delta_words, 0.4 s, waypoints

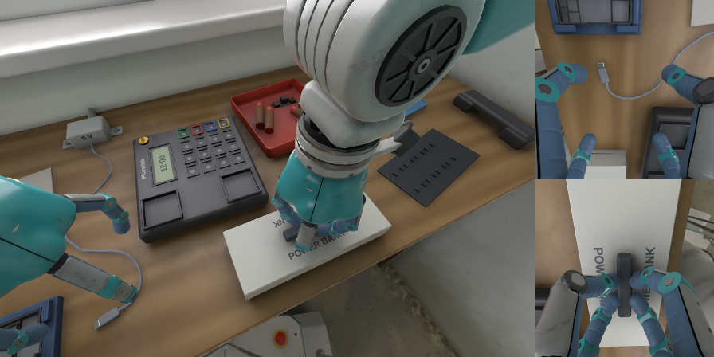R 52 265 127, 1 100 -2, -36 -2 -93, 16, tips 0 -14 121, 15 0 122, 0 15 122, -15 0 122. L -182 238 62, -1 100 0, -94 -1 35, 91, tips 0 52 123, 52 0 123, 0 -52 123, -52 0 123. Base. Head -7 53. Camera 312, 0 80 60, 100 0 0

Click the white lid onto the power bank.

R down 12 tipaway 0 close 15t500526481i463500467m500462465r537500467 L right 0 open 1t500501500i500500500m500500500r500500500 B500500500
